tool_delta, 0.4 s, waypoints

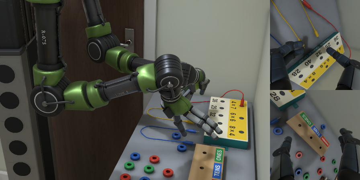R 189 572 876, 61 79 -9, 50 -47 -73, 126, tips 0 -75 146, 12 74 147, -12 74 147. L 229 615 1173, 17 88 44, 72 -41 55, 58, tips 0 38 136, 12 -37 138, -12 -37 137. Base. Camera 713, 0 44 90, 100 0 0

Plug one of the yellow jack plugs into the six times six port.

R500500500i500500500m500500500 L499474511538491458501t500501501i500499500m500500500 B500500500
